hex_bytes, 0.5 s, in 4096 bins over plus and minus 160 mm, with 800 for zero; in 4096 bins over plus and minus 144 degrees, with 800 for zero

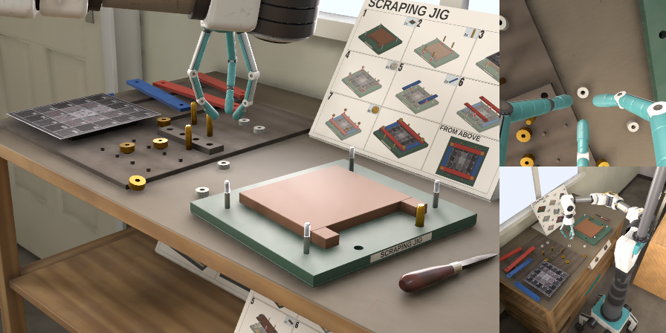R -40 404 1320, 0 100 0, -15 0 -99, 30, tips 0 -21 199, 18 11 200, -18 11 200. Base. Camera 508, 0 36 93, 100 0 0

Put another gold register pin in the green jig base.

4E95C48A0800800800D49800800800800800800800800800800800800
